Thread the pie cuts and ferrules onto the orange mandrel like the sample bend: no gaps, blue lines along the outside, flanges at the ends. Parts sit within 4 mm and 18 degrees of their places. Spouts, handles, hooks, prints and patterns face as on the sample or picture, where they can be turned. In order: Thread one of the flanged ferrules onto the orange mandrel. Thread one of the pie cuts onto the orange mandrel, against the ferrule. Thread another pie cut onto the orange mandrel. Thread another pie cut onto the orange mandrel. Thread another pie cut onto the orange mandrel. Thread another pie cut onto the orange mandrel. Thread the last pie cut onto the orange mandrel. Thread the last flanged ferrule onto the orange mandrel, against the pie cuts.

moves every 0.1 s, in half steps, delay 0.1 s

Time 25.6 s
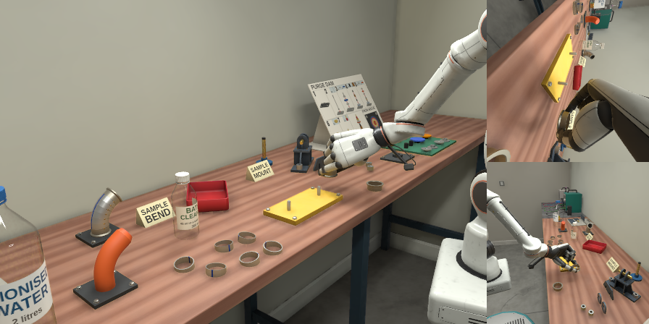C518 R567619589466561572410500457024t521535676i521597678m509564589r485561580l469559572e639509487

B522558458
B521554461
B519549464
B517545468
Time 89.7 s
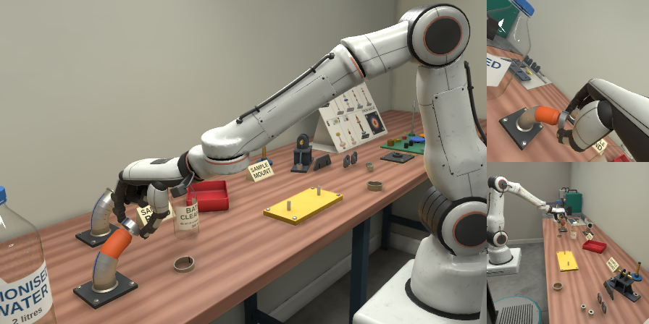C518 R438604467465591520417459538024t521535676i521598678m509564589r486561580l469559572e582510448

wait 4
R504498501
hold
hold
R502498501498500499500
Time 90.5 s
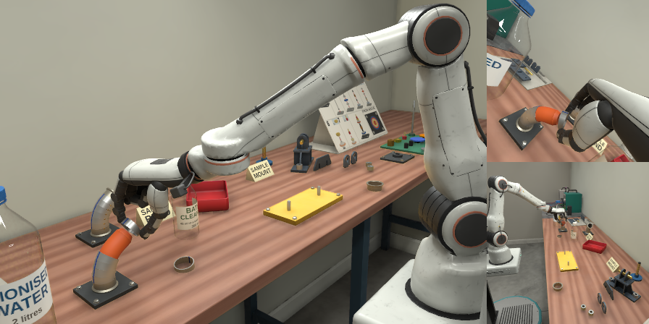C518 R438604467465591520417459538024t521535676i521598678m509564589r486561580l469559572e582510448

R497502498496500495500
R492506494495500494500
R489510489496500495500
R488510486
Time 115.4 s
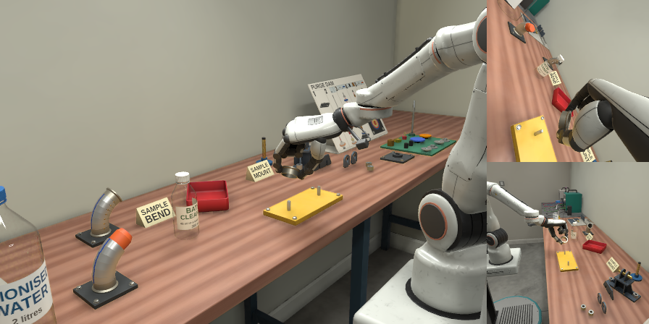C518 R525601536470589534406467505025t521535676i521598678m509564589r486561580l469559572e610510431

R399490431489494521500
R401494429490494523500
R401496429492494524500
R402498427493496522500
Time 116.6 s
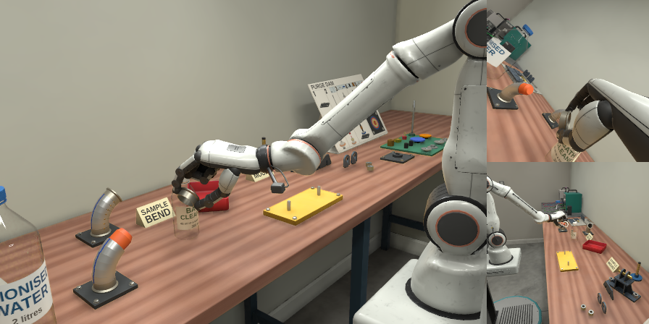C518 R461600488436573521426433505025t521535676i521598678m509564589r486561580l469559572e599508449

R416516418503500515500
R424520424505500514500
R444518445
R465514463504498505500
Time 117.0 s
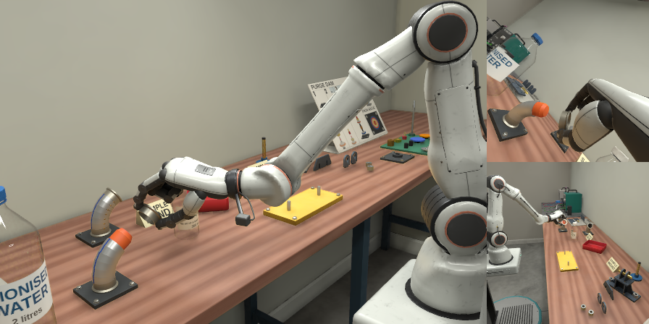C518 R443603472429567523432427503025t521535676i521598678m509564589r486561580l469559572e582510451

R481508478502498504500
R491506488
hold
hold
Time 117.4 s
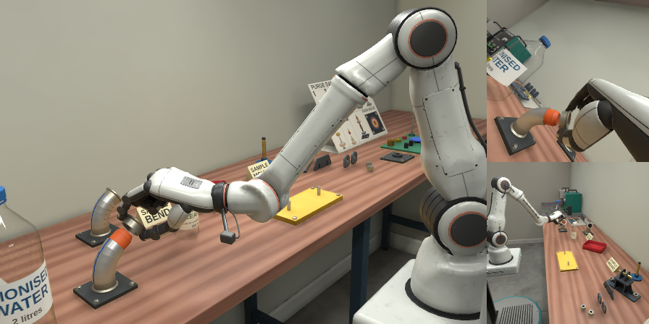C518 R438605467428565524433426502025t521535676i521598678m509564589r486561580l469559572e578511450

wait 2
R502498501
hold
R505498504
hold
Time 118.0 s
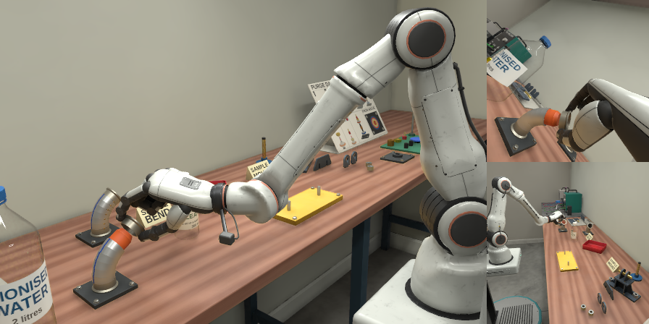C518 R438605467428565524433426502025t521535676i521598678m509564589r486561580l469559572e578511450

hold
hold
R495504494499502502500
R490510487498504503500
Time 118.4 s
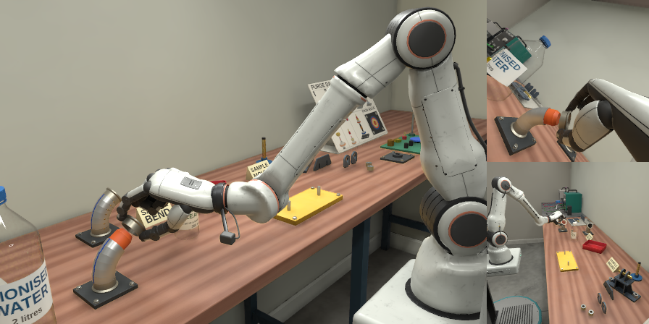C518 R438606467428565524434425503025t521535676i521598678m509564589r486561580l469559572e577512450

R487512485
R486512482
R486512482
R488510483
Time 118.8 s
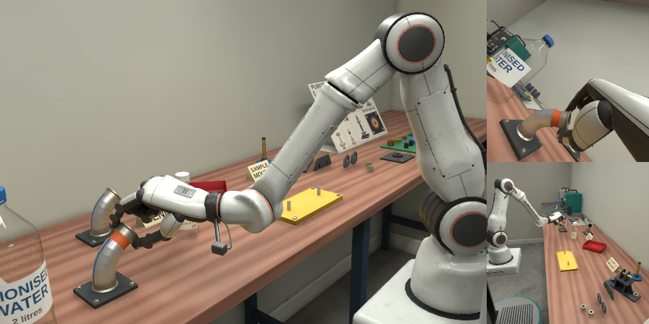C518 R434609463428565524434425504025t521535676i521598678m509564589r486561580l469559572e571513449

R490508487
R493506492
R498502496
R501498498
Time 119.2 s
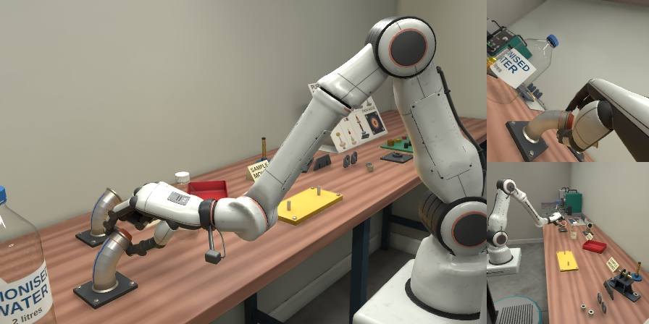C518 R432610461428565524434425504025t521535676i521598678m509564589r486561580l469559572e569515448

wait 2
Rt500506499i501494499
Rt500499500i500499500
Ri500501500
Rt500499500i500502500
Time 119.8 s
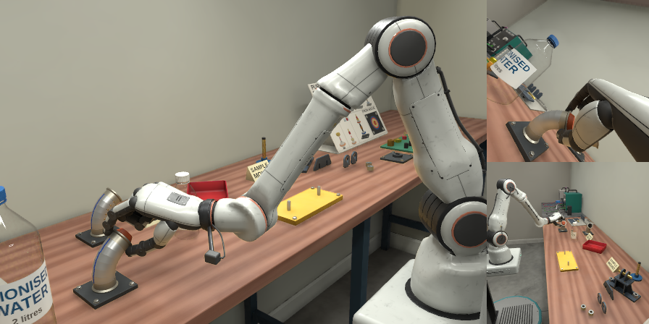C518 R432610461428564524434425504027t520533677i521598678m509564589r486561580l469559572e569515448

Rt500499500i500502500
Rt500498500i500503500
Rt501491500i500508500m500498506r500497504l501498503
Rt501489500i500511500m500497510r500498504l501496505
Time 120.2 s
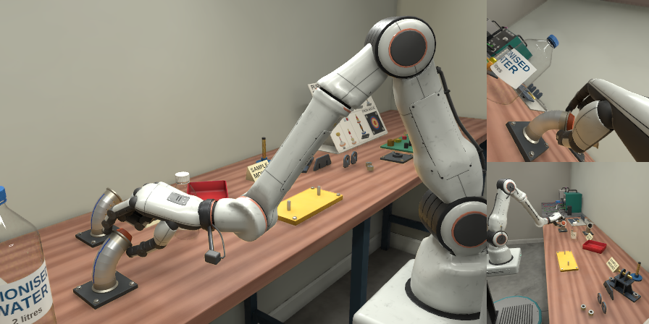C518 R432610461427564524434425504033t521529677i521604678m509563590r486560581l469559573e569515448

Rm500497511r500497509l501498507
Rm500500509r500499506l500499505
Rm500501506
Rr500500503l501500502
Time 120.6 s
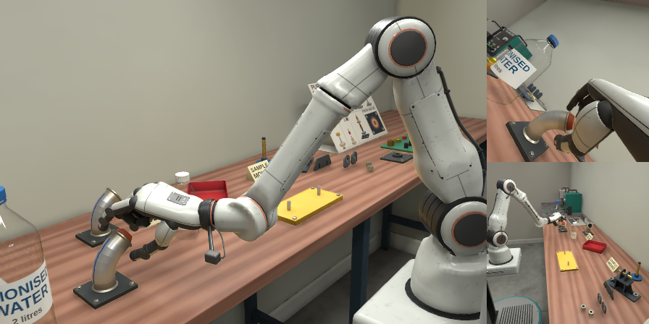C518 R432610461427564524434425504044t522521677i521612678m509561603r486558589l469556580e569515448

R510488497m499500502r500500503l501500502
R522472494r500500503l501500502
R539448489m500500501r500500503l500500503
R552428485r500499502
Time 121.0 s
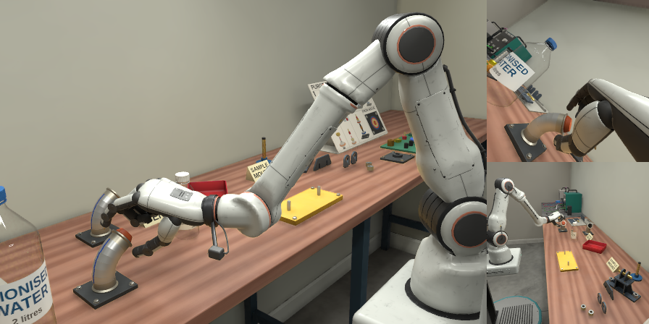C518 R436605460427564524435424504044t521521677i521612678m509561605r486558593l470556583e576512448

R553422483
R547430485500500500500
R537444488l501500500
R525462494
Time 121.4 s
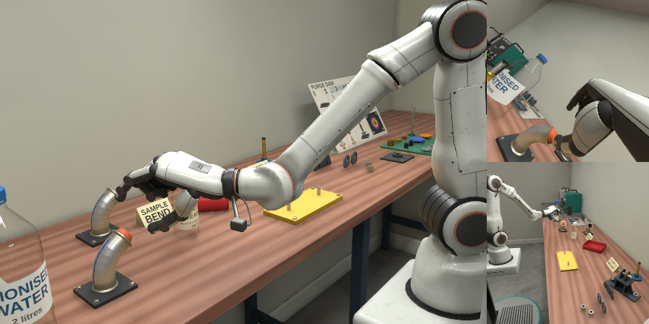C518 R446590456427564524435424504045t521521677i521612678m509562606r486557594l470556585e596508448

R515476497
R511484499
R508490499
hold
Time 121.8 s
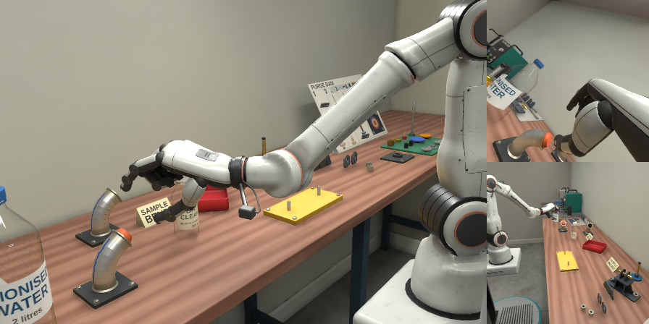C518 R449586455427564524435424504045t521521677i521612678m509562606r486557594l470556584e601508448

hold
hold
hold
hold
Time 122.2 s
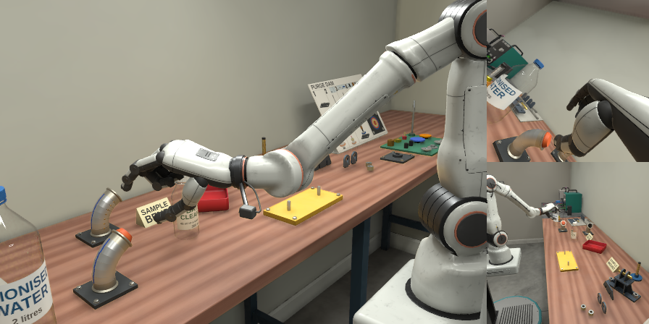C518 R449586455427564524435424504045t521521677i521612678m509562606r486557594l470556584e601508448

hold
hold
hold
hold
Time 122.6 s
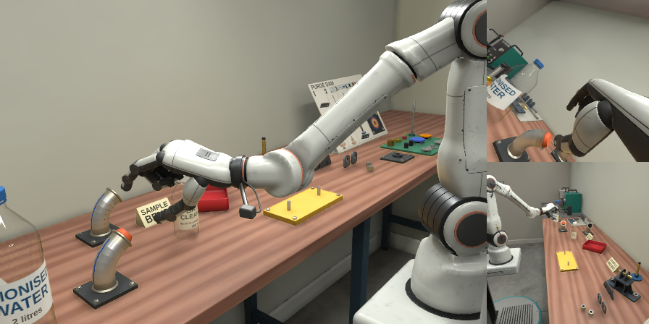C518 R449586455427564524435424504045t521521677i521612678m509562606r486557594l470556584e601508448

done
